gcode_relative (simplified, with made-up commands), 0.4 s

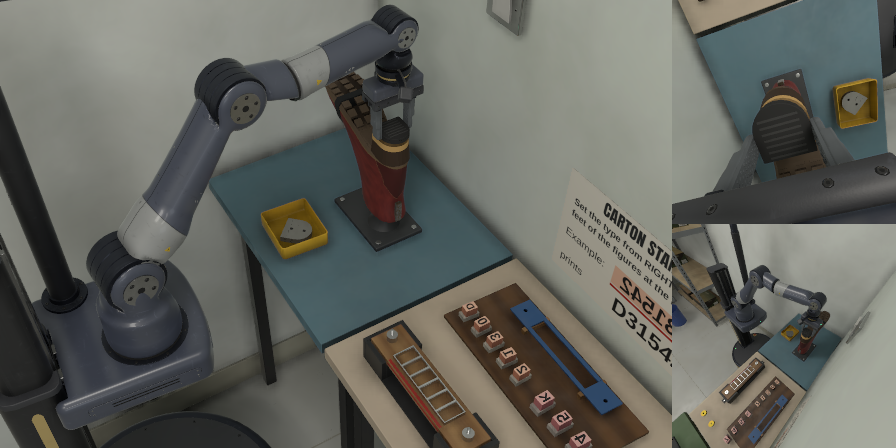R 638 96 296, 1 0 -100, -100 -7 -1, 60. Base. Camera 3 -1059 1342, 28 65 -71, 90 -43 -3

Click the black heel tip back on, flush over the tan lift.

G91 G1 X-1.0 Y-0.9 Z-16.1 A0.0 B0.0 C0.0 S50.1
